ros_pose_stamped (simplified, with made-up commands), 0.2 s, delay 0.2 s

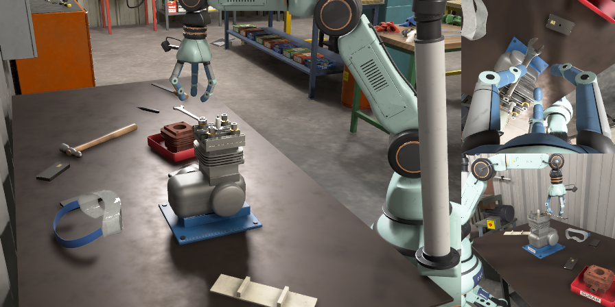R 527 39 287, 4 5 -100, -63 -77 -7, 46, tips 0 -30 147, 27 16 147, -28 16 146. Base. Camera -22 1242 711, 32 -86 -41, -94 -34 0
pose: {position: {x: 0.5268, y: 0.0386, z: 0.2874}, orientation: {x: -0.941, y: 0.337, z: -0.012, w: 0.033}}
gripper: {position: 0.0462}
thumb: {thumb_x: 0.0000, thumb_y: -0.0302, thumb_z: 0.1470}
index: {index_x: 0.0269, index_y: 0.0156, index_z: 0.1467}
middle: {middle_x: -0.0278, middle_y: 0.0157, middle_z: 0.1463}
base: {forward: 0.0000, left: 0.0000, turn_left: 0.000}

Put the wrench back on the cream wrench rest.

pose: {position: {x: 0.5189, y: 0.0381, z: 0.2883}, orientation: {x: -0.985, y: 0.076, z: -0.079, w: 0.130}}
gripper: {position: 0.0328}
thumb: {thumb_x: 0.0000, thumb_y: -0.0241, thumb_z: 0.1465}
index: {index_x: 0.0212, index_y: 0.0124, index_z: 0.1463}
middle: {middle_x: -0.0223, middle_y: 0.0130, middle_z: 0.1464}
